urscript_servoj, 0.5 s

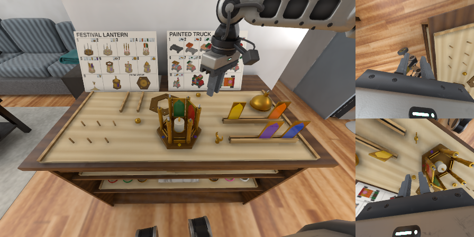R joints 114 41 -106 97 -72 88 22, 457 -184 189, 1 1 -100, -52 86 1, 20. L joints 111 96 -90 119 -81 110 -101, 292 425 194, 0 0 -100, 81 -58 0, 30. Torso joints 354. Base. Head -9 46. Camera 120 -13 428, 69 -11 -72, -16 -99 0
servoj([1.9965, 0.7232, -1.8492, 1.6979, -1.2557, 1.5327, 0.3811]) # right
rq_move(208) # right
servoj([1.9409, 1.6814, -1.5646, 2.0837, -1.4147, 1.9125, -1.7623]) # left
rq_move(186) # left
set_torso([0.354])
set_base([0.000, 0.000, 0.0000])
set_head([-0.1579, 0.8003])

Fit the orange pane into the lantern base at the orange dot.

servoj([1.9949, 1.0158, -1.8820, 1.7206, -1.3490, 1.5896, -0.2280]) # right
servoj([1.9423, 1.6806, -1.5630, 2.0830, -1.4137, 1.9152, -1.7616]) # left
set_base([0.000, 0.000, 0.0001])
